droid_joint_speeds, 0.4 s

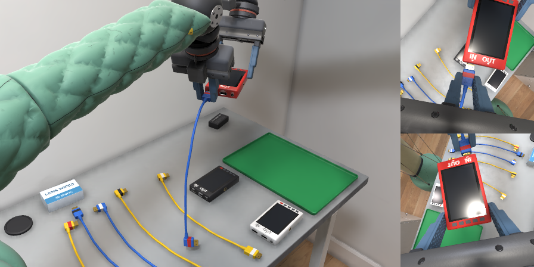R joints -50 131 47 84 146 -85 -98, 810 -378 313, -23 45 -86, 88 47 1, 71. L joints 101 10 -83 90 -87 78 -161, 765 -248 314, 18 -32 -93, -88 -47 0, 19. Torso joints 582. Camera 226 298 694, 61 -59 -53, -69 -72 1

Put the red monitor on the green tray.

[0.00, 0.00, 0.00, 0.00, 0.00, 0.00, 0.00, 0.44, 0.00, -0.02, 0.00, -0.02, -0.02, -0.01, 0.00, 1.00, 0.000]
